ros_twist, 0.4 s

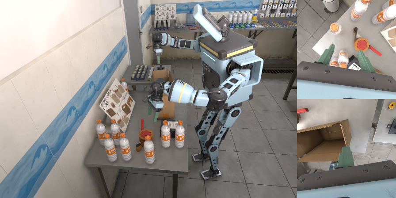R 401 -331 374, 2 17 -98, -9 -98 -17, 0. L 608 296 313, 25 5 -97, 22 -98 0, 65. Base. Camera 771 1174 1044, -14 -82 -56, -98 21 -7

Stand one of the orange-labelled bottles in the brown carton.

right_twist: {linear: {x: 0.000, y: 0.000, z: 0.000}, angular: {x: 0.00, y: 0.00, z: 0.00}}
right_gripper: {position: 0.000}
left_twist: {linear: {x: 0.085, y: 0.148, z: -0.098}, angular: {x: 0.07, y: -0.14, z: 0.17}}
left_gripper: {position: 0.065}
cmd_vel: {linear: {x: 0.000, y: 0.000}, angular: {z: 0.000}}
